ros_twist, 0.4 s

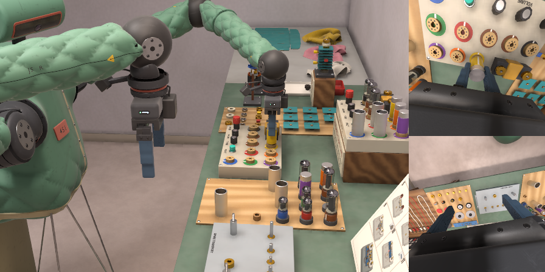R 507 -539 347, 0 0 -100, 0 100 0, 110. L 751 131 94, 0 1 -100, 5 100 1, 29. Base. Camera 676 -1408 793, -8 90 -42, 100 7 -3

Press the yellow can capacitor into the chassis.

right_twist: {linear: {x: -0.001, y: 0.000, z: 0.001}, angular: {x: 0.00, y: 0.00, z: 0.00}}
right_gripper: {position: 0.110}
left_twist: {linear: {x: -0.002, y: -0.001, z: -0.031}, angular: {x: -0.02, y: 0.00, z: -0.02}}
left_gripper: {position: 0.001}
cmd_vel: {linear: {x: 0.000, y: 0.000}, angular: {z: 0.000}}
